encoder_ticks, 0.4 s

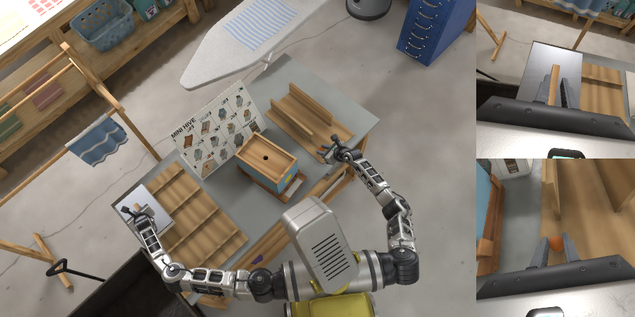R joints 47 19 -46 55 -114 39 -30, 661 -106 837, 58 50 -64, 65 -76 0, 27. L joints 77 80 -100 53 -87 25 13, 470 747 935, 59 41 -69, 57 -82 0, 20. Torso joints 439. Base. Camera -118 105 2486, 44 10 -89, -11 -98 -16
2588,2262,1519,2672,750,2493,1710,27,2921,2957,909,2648,1053,2328,2198,20,439,0,0,2048

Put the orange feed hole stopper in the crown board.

2593,2273,1517,2700,738,2508,1738,17,2921,2957,909,2649,1053,2328,2198,20,439,0,0,2048
